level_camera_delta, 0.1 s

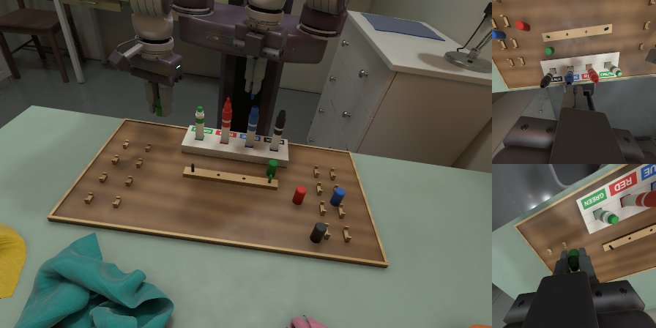R -153 335 547, -1 100 1, 94 1 -33, 21. L 49 264 562, 0 100 0, -93 0 37, 5. Base. Camera 465, 8 66 75, 99 -12 0

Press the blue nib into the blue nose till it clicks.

R500500500500500500479 L500500500500500500495 B500500500
